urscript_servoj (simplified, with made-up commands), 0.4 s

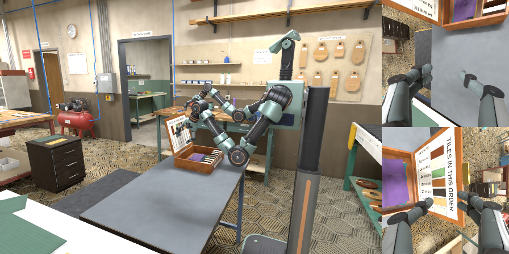R joints 51 0 83 15 -97 2, 726 -177 1182, 57 26 -78, 80 0 59, 46, tips 0 -32 145, 12 31 147, -12 31 146. L joints 22 9 119 20 -108 8, 566 230 1098, 52 -17 -84, -85 0 -53, 50, tips 0 34 146, 12 -33 147, -12 -33 147. Torso joints 801. Base. Camera 19 1282 1458, 41 -88 -24, -90 -43 0
right: servoj([0.8881, 0.0034, 1.4402, 0.2687, -1.6848, 0.0336])
right: rq_move(162)
right: set_thumb([0.000, -0.032, 0.145])
right: set_index([0.012, 0.031, 0.147])
right: set_middle([-0.012, 0.031, 0.146])
left: servoj([0.3925, 0.1621, 2.0754, 0.3497, -1.8811, 0.1343])
left: rq_move(154)
left: set_thumb([0.000, 0.034, 0.146])
left: set_index([0.012, -0.033, 0.147])
left: set_middle([-0.012, -0.033, 0.147])
set_torso([0.801])
set_base([0.000, 0.000, 0.0000])

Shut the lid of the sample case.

right: servoj([1.0255, -0.0749, 1.2026, 0.1932, -1.5715, 0.0308])
right: rq_move(163)
right: set_index([0.012, 0.031, 0.146])
left: servoj([0.3929, 0.1622, 2.0762, 0.3505, -1.8820, 0.1347])
left: set_thumb([0.000, 0.034, 0.145])
left: set_index([0.012, -0.032, 0.147])
set_base([0.000, 0.000, 0.0004])
